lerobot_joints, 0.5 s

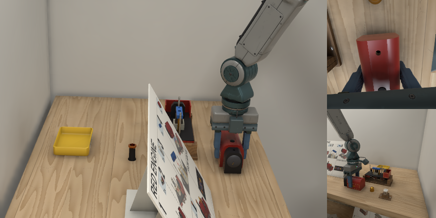R joints 39 37 -9 116 12 28 51, 366 -329 848, 0 0 -100, -95 32 0, 58. Torso joints 532. Camera 975 747 1499, -33 -85 -40, -94 34 5
{"j1.pos": 39.5, "j2.pos": 36.8, "j3.pos": -9.3, "j4.pos": 116.4, "j5.pos": 11.8, "j6.pos": 27.8, "j7.pos": 51.5, "grip.pos": 52, "t1.pos": 531.7}

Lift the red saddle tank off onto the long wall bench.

{"j1.pos": 39.6, "j2.pos": 37.2, "j3.pos": -9.2, "j4.pos": 116.4, "j5.pos": 12.0, "j6.pos": 27.4, "j7.pos": 51.3, "grip.pos": 69, "t1.pos": 531.7}
